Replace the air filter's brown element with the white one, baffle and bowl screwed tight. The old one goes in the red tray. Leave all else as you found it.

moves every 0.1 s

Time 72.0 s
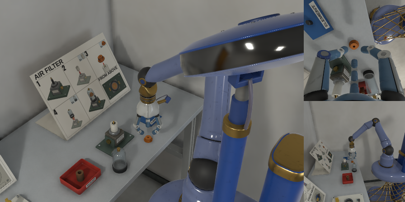C539 R499769543500600499500499400037t500474647i524514646m477513647e552660502

R501512499
R500505500
hold
hold
hold
R500508500
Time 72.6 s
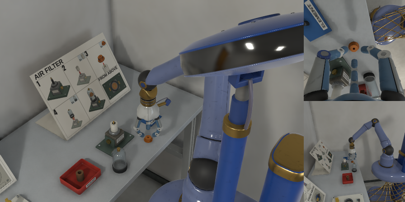C539 R499771543500600500500500400037t500474647i524514646m477513647e552662503

R500516500
R499518500
R500515500
R500509500
hold
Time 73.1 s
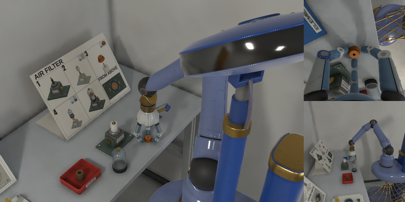C539 R498779543500600500500500400037t500474647i524514646m477513647e551665507

hold
Rt500504500i498499501m503498500
Rt500509500i493496501m508495500
Rt500513500i490494500m511493500
Rt500506500i489494500m505497500
Rt500506499i494497499m506497499
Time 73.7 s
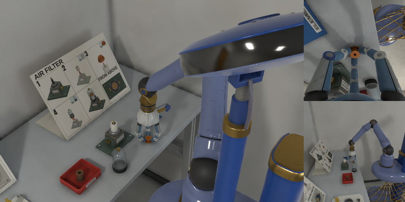C539 R498779543500600500500500400022t500483648i518510648m484509648e550665507

Rt500504498i495497497m506497497
Rt500508496i491495494m510494494
Rm510494494
hold
Ri490494495
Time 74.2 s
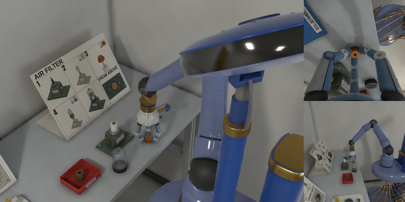C539 R498779543500600500500500400021t500483647i518510647m484509647e550665507

hold
hold
R500490500500496500500i489493495m510495496
R500479500500490500500i489493494m510495495
R499467500501484500500
R497459500500480500500t500508496i487493493m512494494
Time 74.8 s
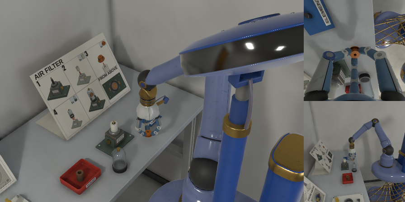C539 R498769543500600501517501401020t500483647i517510647m485509647e553662504

R492454499500478500500t500509496
R486453499499477500500m512493494
R478456497499477500500
R471461497499477500500
R463469496500477500500
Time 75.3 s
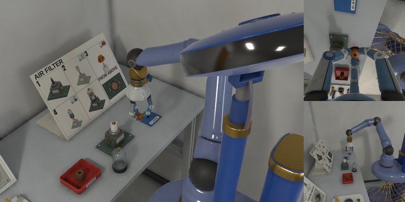C539 R487746542500600500555500417020t500484647i517510647m484509647e553658499

R457477495500477500500
R455489495499477500500
R457500495499477501500
R466510496500478501500
R477515497501479501500e487517518
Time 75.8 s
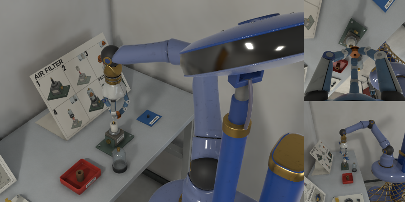C539 R467744540501600500584499446020t500484647i517510647m484509647e540665508

R488516499500484501500e495514514
R496514500500490501500
R500508499
hold
R500500500
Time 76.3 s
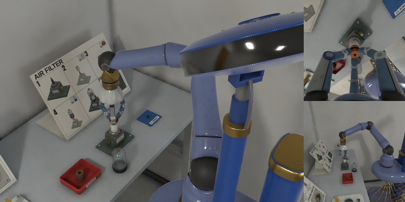C539 R464749540500600500591500457020t500484647i517510646m484509647e539669512

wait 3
R500501501
R500503501
R500505501
R500505500
R500505500
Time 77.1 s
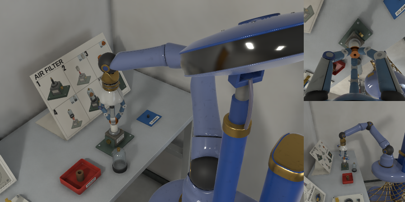C539 R464751540500600500590500457020t500483647i517510646m484509647e539670513

R500505500
R501504500
hold
hold
R500500500i489494495
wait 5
